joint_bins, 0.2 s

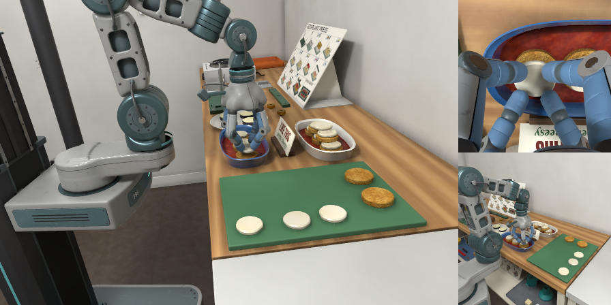R joints -9 -3 -14 134 0 60 -43, 457 75 54, 0 0 -100, 56 83 0, 28, tips 0 -24 156, 24 0 156, 0 23 156, -23 0 156. Torso joints 504. Base. Camera 497 -712 390, -10 90 -42, 99 7 -8

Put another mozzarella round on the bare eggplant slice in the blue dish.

128 128 131 131 128 122 128 21 128 128 128 128 128 128 128 128 128 128 128 128 128 128 128 128
